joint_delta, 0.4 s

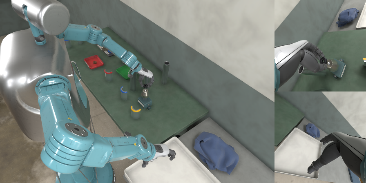R joints -1 117 -38 125 35 -17 78, 346 -450 1134, 0 0 -100, 100 0 0, 96, tips 15 -12 123, 21 106 124, 4 106 125. L joints 63 27 -85 89 33 -59 60, 518 78 1029, 0 0 -100, -97 25 1, 23, tips 15 -25 124, 24 -62 125, 7 -62 125. Torso joints 511. Base. Camera 102 -810 1974, 26 65 -72, 93 -35 2

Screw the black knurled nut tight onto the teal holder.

R501500499500500500500500 L493498499493491509502485t501488497i499507498m500506498 B500500500
